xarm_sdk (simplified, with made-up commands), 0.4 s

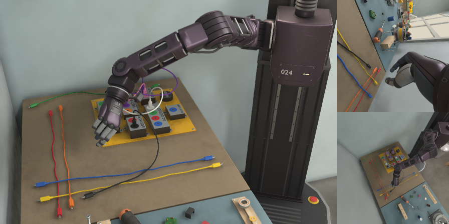R 579 -516 146, 31 -55 -78, 88 47 2, 9, tips 12 24 104, 13 55 105, 6 37 62, -8 34 55, -18 33 50. Base. Camera 1417 -104 829, -81 -21 -55, -24 97 -1
arm.set_servo_cartesian([579.2, -516.1, 146.0, 178.5, 39.1, 117.2])
arm.set_gripper_position(92)
arm.move_thumb(12.3, 24.4, 104.4)
arm.move_index(13.0, 54.6, 105.2)
arm.move_middle(5.6, 36.9, 61.9)
arm.move_ring(-8.2, 34.0, 55.2)
arm.move_little(-18.0, 33.0, 50.1)
base.move(0.0, 0.0, 0.0)

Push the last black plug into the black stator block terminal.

arm.set_servo_cartesian([631.8, -524.2, 75.2, 177.5, 49.0, 127.2])
arm.set_gripper_position(86)
arm.move_thumb(12.5, 24.5, 104.4)
arm.move_index(13.2, 53.7, 105.2)
arm.move_middle(5.5, 37.0, 62.0)
arm.move_little(-17.8, 33.1, 50.1)
base.move(0.1, 0.0, 0.0)
